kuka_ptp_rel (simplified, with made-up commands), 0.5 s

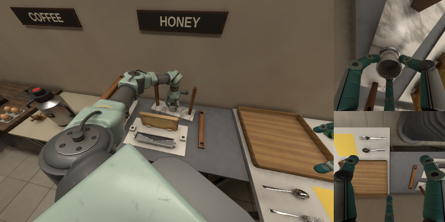R joints 114 43 -92 106 -111 122 113, 451 -205 398, 0 0 -100, 0 100 0, 142, tips 0 -82 147, 71 41 147, -71 41 147. L joints 75 45 -91 58 -120 89 -118, 580 425 76, 0 1 -100, -26 -97 -1, 50, tips 0 33 147, 29 -16 148, -28 -16 148. Torso joints 421. Base. Head 41 47. Camera 87 54 676, 51 45 -73, 66 -75 0

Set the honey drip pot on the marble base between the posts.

R: PTP_REL {A1 -0.01, A2 -0.05, A3 -0.02, A4 -0.08, A5 -0.01, A6 0.00, A7 -0.04}
L: PTP_REL {A1 -0.94, A2 -0.72, A3 -0.05, A4 -1.11, A5 -0.09, A6 -1.03, A7 0.25}
L: GRIP(46.1)
L: SET_thumb({thumb_x 0.0, thumb_y 7.5, thumb_z 2.5})
L: SET_index({index_x 14.6, index_y -5.1, index_z 4.9})
L: SET_middle({middle_x -14.8, middle_y -5.5, middle_z 4.9})
